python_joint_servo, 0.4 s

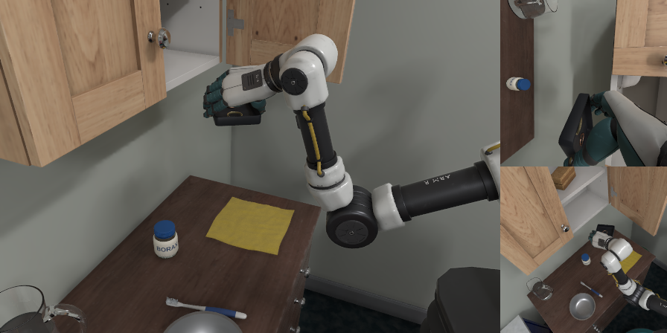R joints 52 7 110 -14 -105 -49, 544 -362 1255, 26 -68 -68, 94 33 3, 96, tips 15 -9 123, 20 107 124, 4 99 126, -13 99 121, -28 98 105. Torso joints 402. Camera 441 376 1551, 8 -86 -50, -99 -11 4
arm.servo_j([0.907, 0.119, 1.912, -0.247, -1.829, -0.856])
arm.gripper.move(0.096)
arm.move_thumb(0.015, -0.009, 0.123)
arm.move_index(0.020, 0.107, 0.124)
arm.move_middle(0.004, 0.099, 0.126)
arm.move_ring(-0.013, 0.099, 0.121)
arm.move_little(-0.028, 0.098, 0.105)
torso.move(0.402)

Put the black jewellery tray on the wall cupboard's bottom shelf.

arm.servo_j([1.163, 0.113, 1.666, -0.352, -1.839, -0.859])
arm.gripper.move(0.082)
arm.move_thumb(0.016, 0.022, 0.127)
arm.move_index(0.021, 0.086, 0.128)
arm.move_middle(0.004, 0.086, 0.126)
arm.move_ring(-0.012, 0.099, 0.121)
arm.move_little(-0.027, 0.099, 0.106)
